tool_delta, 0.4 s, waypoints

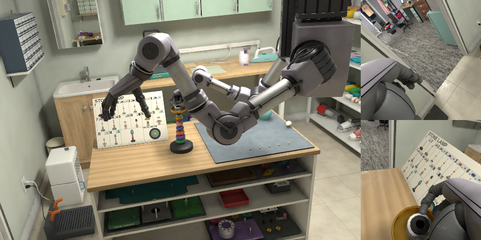R -61 655 1627, -18 93 -34, -83 5 56, 19, tips 14 24 109, 23 70 110, 5 45 63, -12 43 56, -28 40 51. L -183 366 892, 0 100 0, 98 0 -18, 96, tips 15 12 123, 26 -105 124, 5 -106 125, -16 -106 122, -40 -102 103. Base. Camera 901, -3 41 91, 100 8 0

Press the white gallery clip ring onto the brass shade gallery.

R501500496500500500499t500499500i500501499m500500500r500500500l500500500 L500500500
